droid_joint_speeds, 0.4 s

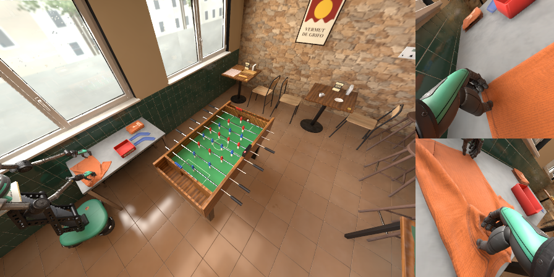R joints 29 20 -67 71 27 -32 14, 435 -2 19, 1 0 -100, 75 66 1, 31, tips 15 23 124, 21 70 125, 4 70 126, -13 70 122, -28 72 109. L joints 19 21 -10 53 21 -33 6, 530 366 16, 1 0 -100, -99 -15 -1, 32, tips 15 -23 124, 21 -70 125, 4 -70 125, -13 -70 122, -28 -73 109. Torso joints 448. Base. Camera 797 -1573 1436, 48 46 -74, 64 -76 -6

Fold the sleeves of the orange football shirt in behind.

[-0.06, 0.04, 0.03, 0.04, -0.07, 0.13, 0.03, 0.67, 0.000, 0.000, 0.000, 0.000, 0.000, 0.000, 0.000, 0.000, 0.000, 0.000, 0.000, 0.000, 0.000, 0.000, 0.000, 0.00, 0.00, 0.00, 0.00, 0.00, 0.00, 0.00, 0.68, -0.002, -0.002, 0.001, 0.002, -0.001, -0.001, 0.000, 0.000, 0.000, 0.000, 0.000, 0.000, 0.000, 0.000, 0.000, 0.000, 0.000, 0.000, 0.000]
